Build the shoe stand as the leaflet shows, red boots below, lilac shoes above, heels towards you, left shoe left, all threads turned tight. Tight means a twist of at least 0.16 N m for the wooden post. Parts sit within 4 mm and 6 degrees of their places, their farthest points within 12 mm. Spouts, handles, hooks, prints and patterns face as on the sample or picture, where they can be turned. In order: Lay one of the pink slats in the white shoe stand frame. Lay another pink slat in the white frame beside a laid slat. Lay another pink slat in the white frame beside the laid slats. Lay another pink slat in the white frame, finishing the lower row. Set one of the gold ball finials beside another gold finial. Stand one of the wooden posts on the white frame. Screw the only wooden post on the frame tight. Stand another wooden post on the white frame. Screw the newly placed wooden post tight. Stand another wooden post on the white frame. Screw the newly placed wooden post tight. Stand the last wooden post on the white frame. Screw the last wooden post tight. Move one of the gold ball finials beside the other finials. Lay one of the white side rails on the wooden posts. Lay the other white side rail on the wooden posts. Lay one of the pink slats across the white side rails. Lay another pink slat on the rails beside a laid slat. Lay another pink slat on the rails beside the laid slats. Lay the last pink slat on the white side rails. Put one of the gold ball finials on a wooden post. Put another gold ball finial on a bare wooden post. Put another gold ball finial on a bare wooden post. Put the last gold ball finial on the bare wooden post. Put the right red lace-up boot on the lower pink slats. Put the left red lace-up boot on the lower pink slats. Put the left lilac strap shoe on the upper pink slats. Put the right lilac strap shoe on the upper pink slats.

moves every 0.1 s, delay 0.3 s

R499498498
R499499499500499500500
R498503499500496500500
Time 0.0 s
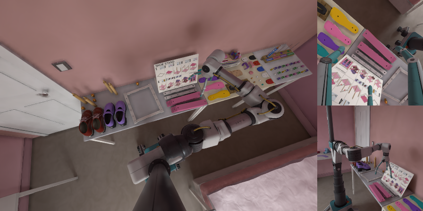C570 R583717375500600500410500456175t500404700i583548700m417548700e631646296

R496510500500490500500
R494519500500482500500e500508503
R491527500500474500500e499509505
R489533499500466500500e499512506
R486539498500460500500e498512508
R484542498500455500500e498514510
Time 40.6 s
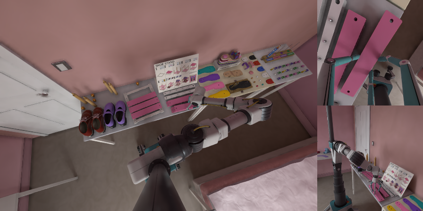C570 R576780353500600500523500403058t500456699i526518699m475518699e630654301

R431485495500497500500m497490499
R428485497500497500500
R427485499500497500500
R427485503t500519497i501488499m498489499e465516549
R427486505500497501500
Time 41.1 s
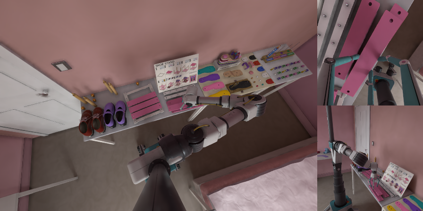C569 R555774351500600500526500403058t500456699i526517699m475517698e624660313

R427485509m499488499
R428486512500497500500
R428486515500497500500
R429486518m498489499
R430486520501497500500
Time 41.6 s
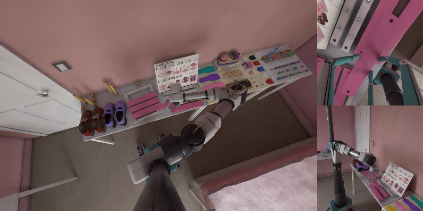C570 R528770353500600500529500404058t500456699i526517699m475517698e611666329

R431486523501497501500
R432487526e440501531
R433488529500498501500
R434488532500498500500
R435490533501497500500
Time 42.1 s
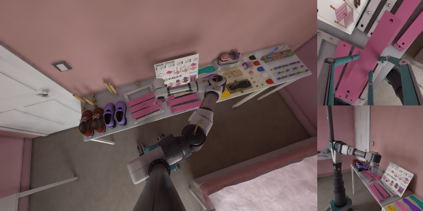C570 R497764362500600500534500406058t500456699i526517699m475517698e582670350

R435492535
R438500534501497501500
R442510532501497501500
R453522526501497501500e445512503
R467532517501497500500
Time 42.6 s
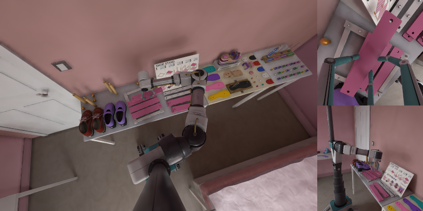C570 R471761375500600500537500407058t500456699i526517699m475517698e556670358

R482536509
R492533503
R498524501501499501500
R500516499
R500508499
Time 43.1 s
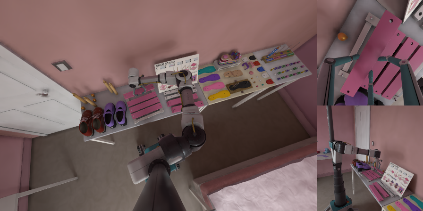C570 R456770384500600499540499408058t500456699i526517699m475517698e541675358

R500504498
hold
R499500499
Rt500518497i502489499m497490499
hold
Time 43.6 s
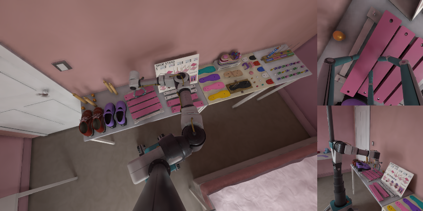C570 R456778384500600500541500409058t500456699i526517699m475517698e540679357

hold
R500502499500501499500t500519497i501488498m498489499
R501505499
R501508499t500520497i500487498m499488499
R501508500t500521497i500486499m499487499
R500507499t500522496i499485498m500486498
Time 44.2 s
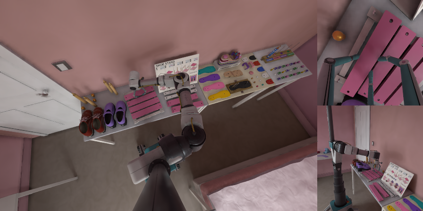C570 R455779384500600500540500408058t500456699i526517698m474517698e539679357

R500506499
R500504499t500521497i500486499m499487499
R500502499
hold
Rt500520497i501488499m498488499
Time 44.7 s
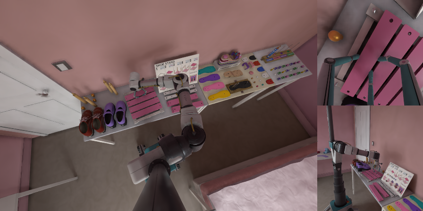C570 R456782385500600500540500408057t500456699i526517698m475517698e538681356

Rt500519497i501489499m498489499
R500499498500500499500t500518497i502489499m497490499
Ri502490499m497491499
hold
Rt500519497i501489499m498490499
R500499499t500520497i501488498m499488499
Rt500515498i499493499m501494500
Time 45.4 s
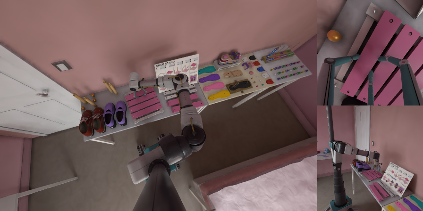C570 R456783385501600500540499408058t500456699i526517699m474517698e538681356

R499499500t500505500i500497500m500497500
R499498500t500499500i501500500m499500500
R499498500t500498500i502500500m498500500
Rt500498500i503500500m497501500
Rt500498500i504501500m496501500
Rt500495500i509503500m491503500
Ri516506501m484506501
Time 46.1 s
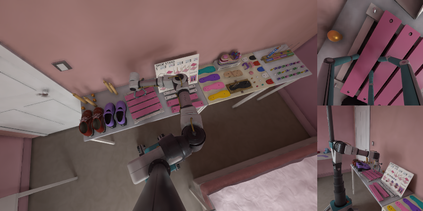C570 R456783385501600500540499408061t500454699i526519698m474519698e538681356

Rt500499500i518506501m483506501
Rt500502500i516506501m485506501
R500495497t500504500i512506500m489505500
R500487497m492505500
R501479495m494505500
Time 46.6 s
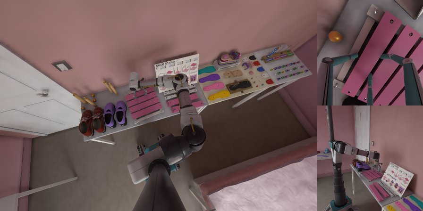C570 R456782385501600500540500408082t500450699i541522699m459522699e538681356

R502472493i503505500m497505500
R503466488i498501500m501503500e513482504
R506460480i493497500m506498500e517479505
R507454472i493496500m507496500e520476505
R510450467i495497500
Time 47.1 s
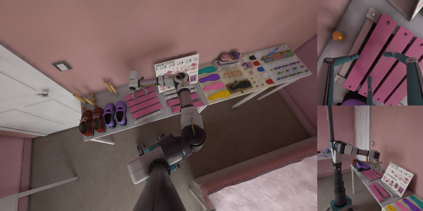C570 R456775384501600500540500408092t500453699i548527699m452527699e540678357

R509448466
R509450467
R508456471
R506465477
R504476484
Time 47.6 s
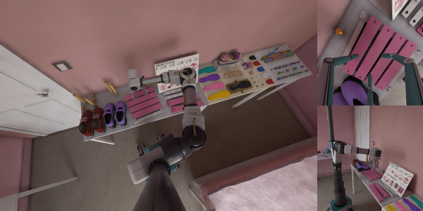C570 R459757373501600501540500408082t500453699i541523699m459524699e547670359

hold
hold
hold
hold
hold
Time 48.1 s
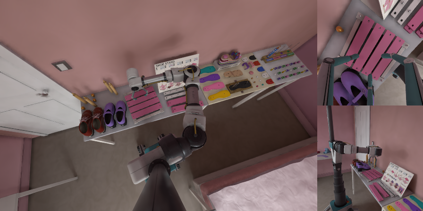C570 R461746366501600500540500408082t500453699i541523699m459524699e551664359

B502506498
B505515495
R498499498 B509527492
B512537489
B515546486
B517553484
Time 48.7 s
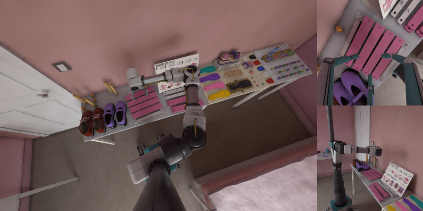C570 R459746365501600500540499408082t500453699i541523699m459524699e548664358

B519558482
B521561481
B522562480
B521562480
B520560481
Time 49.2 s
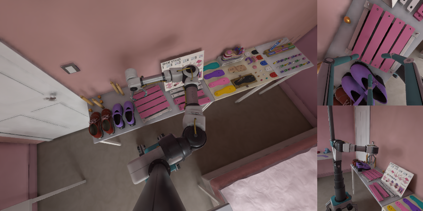C570 R459745365501600500540499408082t500453699i541523699m459524699e545664358

B519556483
B517550485
B514542487
B511533489
B508523492
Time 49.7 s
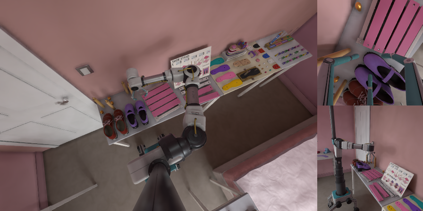C569 R461745366501600500540499408082t500453699i541523699m459524699e552664360

B504513496
hold
hold
hold
hold
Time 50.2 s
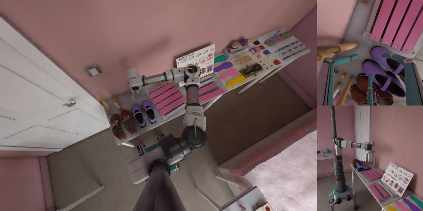C569 R464746367502600500540499408082t500453699i541523699m459524699e556664360

hold
hold
R503502505501504500500t500503500i497499500m502499500 B500500500
R510505515502509501500t500508500i493496500m507496500
R519510527504514502500t500512500i490494500m510494500
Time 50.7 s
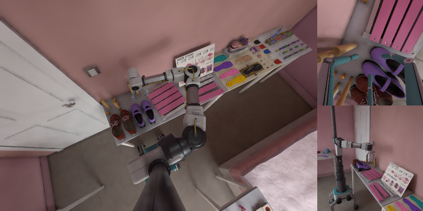C570 R461746366501600500540499408082t500453699i541523699m459524699e551664359

R524512534505518503500t500512500i490494500m510494500
R526514538506520504500t500511500i490494500m510494500
R527515540506522504500t500503499i496498499m504498499
R527516541505522505500t500509498i489494498m511494498
R527515541505522505500t500501500i498499500m502499500
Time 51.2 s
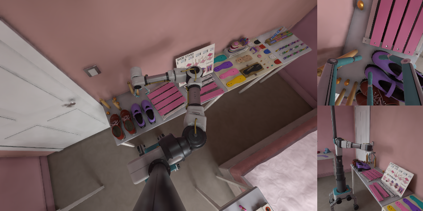C570 R466749373500600503528503404059t500465699i532518699m468518699e557665359

R527515541505522505500t500505499i495497499m506497499
R527515540505522505500t500497501i503502501m497502501e521506493
R527515541505522506500m498501501e520506493
R528515541505522506500e518506493
R528515541505521506500
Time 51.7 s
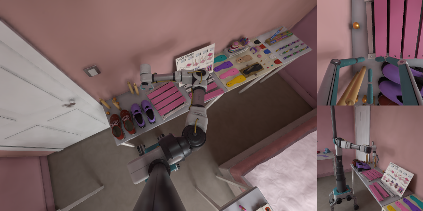C570 R477755391495599510497510401039t500474699i522513698m477513698e567669356

R528515541504521507500
R527516540504521507500
R526516539504521507500
R522518533504518506500
R517520525503513505500
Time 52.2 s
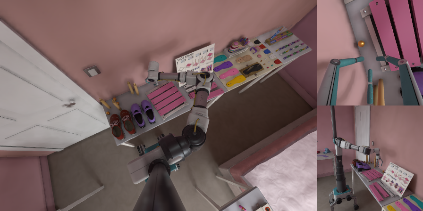C570 R489763411491598519463514408044t500472699i524514699m476514699e574673353

R510519514502508503500
R505516506
R501510500
hold
R499500499
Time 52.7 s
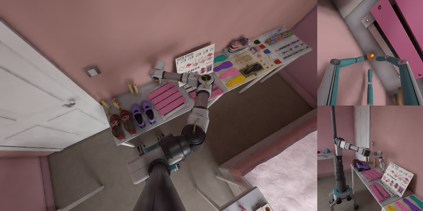C570 R496771423488596525444514418044t500472699i524514699m476514699e576677351

hold
hold
hold
R499505500
R499512502500499500500
R499517502
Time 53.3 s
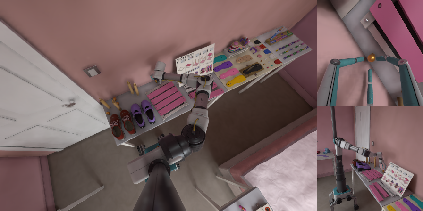C570 R496773423488596525443514419044t500472699i524514699m476514699e575678351

R499519501
R500517500
R500514499
hold
R500504498
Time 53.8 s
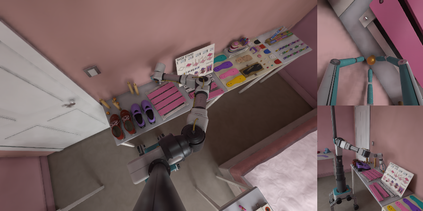C570 R496780424488596525444514418044t500472699i524514699m476514699e573681351

hold
hold
hold
R499498499t500502500i499499500m502499500
Rt500508500i494496500m507496500
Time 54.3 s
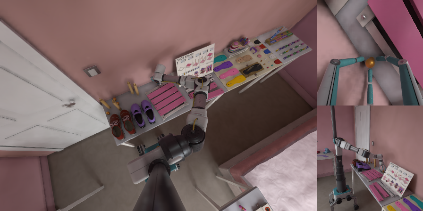C570 R496782424488596525444514418043t500472699i524514699m476514699e572682351

Rt500511500i491495500m510494500
Rt500501500i499500500m501499500
Rt500505499i494497499m507496498
Rt500509497i488493496m513493495
Rt500514496i482490494m518490494
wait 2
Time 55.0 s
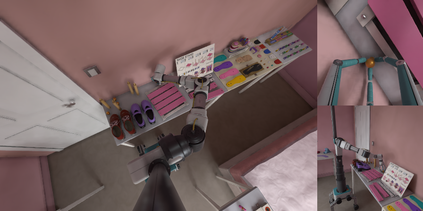C570 R496782424488596525444514418027t500480699i518511699m483509699e572682351

R500491498
R500484498e503492502
R498476496e505489502
R495474490e507488501
R488472477e508489500
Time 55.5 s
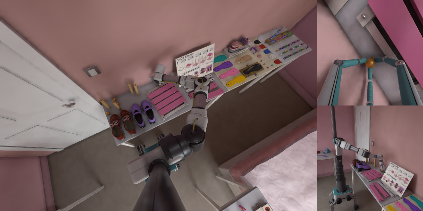C570 R496781424488596525444514418025t500481698i517510699m484509699e573681351

R481472463
R473474450
R468476443
R465479440
R463480441
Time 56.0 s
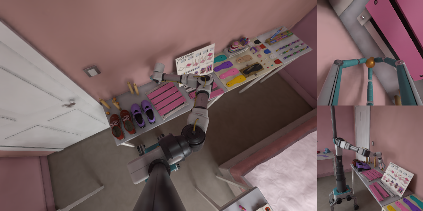C570 R492771416488596525444514418024t500481698i517510699m485509698e576677351

R459480443e484500506
R455480446e477501508
R451479450e469501510
R448479454499500500500e461501511
R444478460e454500511
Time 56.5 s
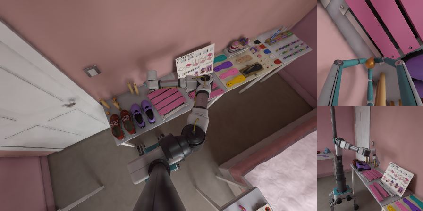C570 R479763395488596525444514419023t500482698i516510698m485509698e574677352

R440477466e448499510
R437478472m514490495e443497509
R435479478
R434482484
R434488488
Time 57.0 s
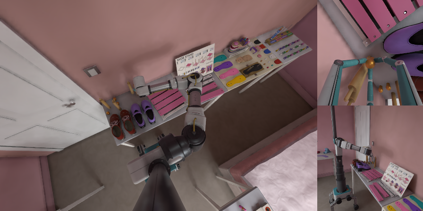C570 R458755378488596525444514418023t500482698i516510698m485509698e557677356

R441504491
R450522493
R464543495
R476555497501500501500
R487558498i486490495m515491494
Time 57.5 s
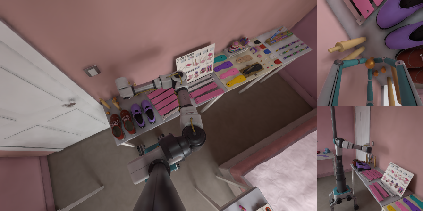C570 R432749371488596524444514418023t500482698i516510698m485508699e532676357

R494552498e492524490
R498541498
R499530498
R499520499
R499512499
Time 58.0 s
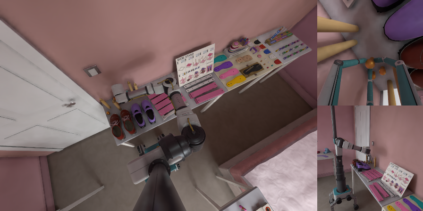C570 R422770370488596524444514419023t500481698i516509698m485508699e522687352

R500506499
hold
R500501498
hold
hold
